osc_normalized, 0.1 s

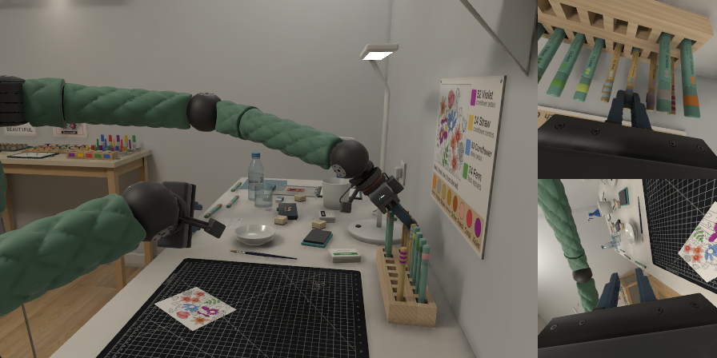R 711 -7 201, -2 94 -34, 1 -34 -94, 28. L 1150 222 141, 71 1 -71, -2 100 0, 14. Base. Camera 997 -750 457, -18 96 -22, 98 19 0

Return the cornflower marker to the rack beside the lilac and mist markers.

[0.000, 0.000, 0.000, 0.000, 0.000, 0.000, 0.49, 0.000, -0.002, -0.001, 0.000, 0.000, 0.000, 1.00, 0.000, 0.000, 0.000]
